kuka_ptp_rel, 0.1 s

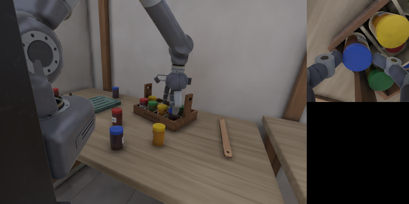R joints 20 37 -32 107 18 50 -83, 442 -377 101, 5 0 -100, 100 0 5, 49, tips 0 -38 176, 30 94 177, 0 34 178, -30 95 176. Torso joints 761. Base. Camera -227 -222 364, 94 -8 -33, -7 -100 5

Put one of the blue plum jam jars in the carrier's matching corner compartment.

PTP_REL {A1 0.25, A2 -2.06, A3 -0.26, A4 0.19, A5 -2.04, A6 2.31, A7 -1.16}
GRIP(64.0)
SET_thumb({thumb_x 0.0, thumb_y -2.7, thumb_z 0.0})
SET_index({index_x 0.0, index_y 8.0, index_z -5.0})
SET_ring({ring_x 0.0, ring_y 9.0, ring_z -5.0})
